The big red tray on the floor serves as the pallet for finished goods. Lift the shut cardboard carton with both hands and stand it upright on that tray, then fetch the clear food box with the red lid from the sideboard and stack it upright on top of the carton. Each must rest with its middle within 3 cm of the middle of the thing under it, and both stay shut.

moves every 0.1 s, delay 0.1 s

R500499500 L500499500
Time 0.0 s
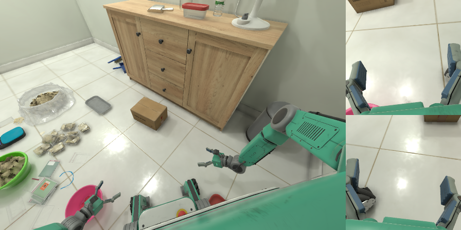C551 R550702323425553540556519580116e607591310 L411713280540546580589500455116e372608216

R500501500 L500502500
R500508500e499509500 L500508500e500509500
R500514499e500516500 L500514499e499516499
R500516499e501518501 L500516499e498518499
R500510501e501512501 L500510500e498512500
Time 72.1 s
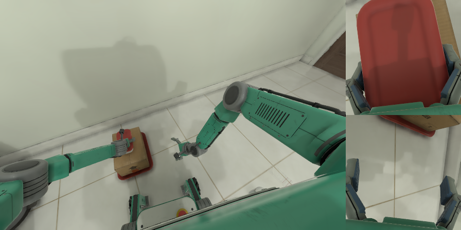C551 R505698333443576532478449583116e562577325 L419701349479579557594500534108e398599265

hold
L501499499
L501502499
L501504499
L500504499
L500503499
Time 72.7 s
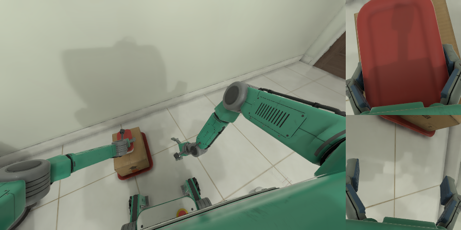C551 R505698333443576532478449583116e562577325 L420702349479579557594500534108e399600266

L500504499
L500504499
L500504499
L500498499
L501497499
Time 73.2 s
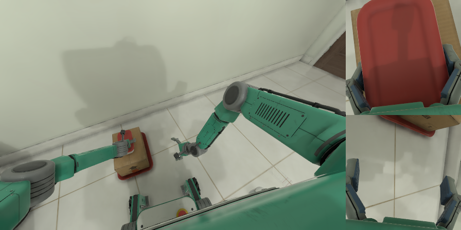C551 R505698333443576532478449583116e562577325 L419705349479580557594500534108e401601266

hold
hold
hold
hold
L500498500501500500510
hold
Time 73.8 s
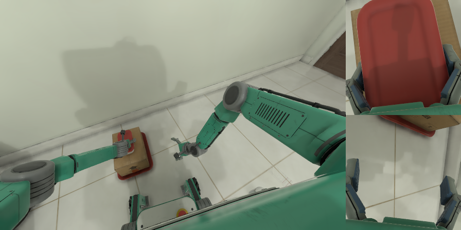C551 R505698333443576532478449583116e562577325 L420704349479579558594500534108e401601265

hold
hold
hold
hold
L500497499
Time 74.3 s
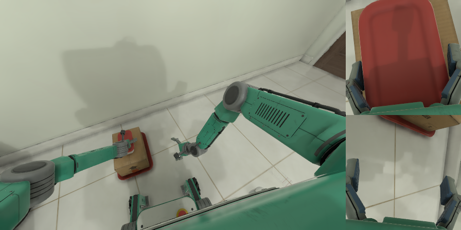C551 R505698333443576532478449583116e562577325 L420704349479579558594500534116e401601265

L501491496
L503483492
L505470485
L508460480
L508455478
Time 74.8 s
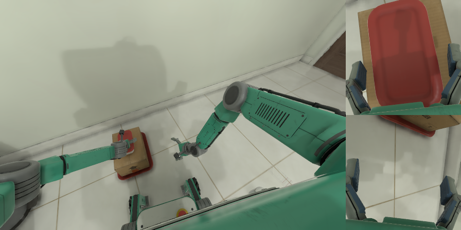C551 R505698333443576532478449583116e562577325 L421695344479579558594500534116e393598264

L508456477
L508455477
L508457478
L507465482
L504475488
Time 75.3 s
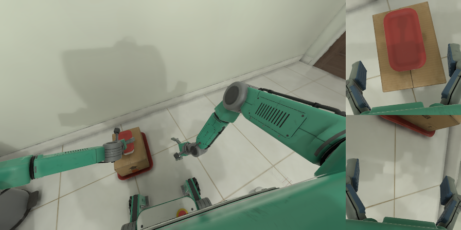C551 R505698333443576532478449583116e562577325 L426673332479579558594499534116e378587261

L502486494
hold
hold
hold
hold
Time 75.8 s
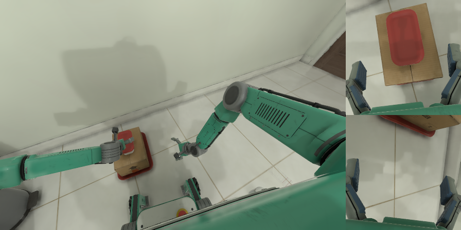C551 R505698333443576532478449583116e562577325 L426668330479579558594500534116e375585260

hold
hold
hold
hold
L500499500
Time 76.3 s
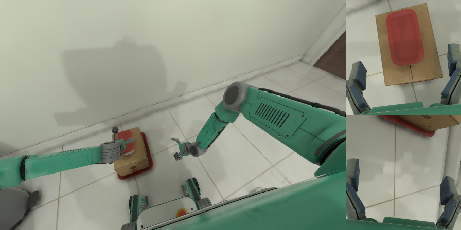C551 R505698333443576532478449583116e562577325 L426668330479579558594500534116e375585260

done
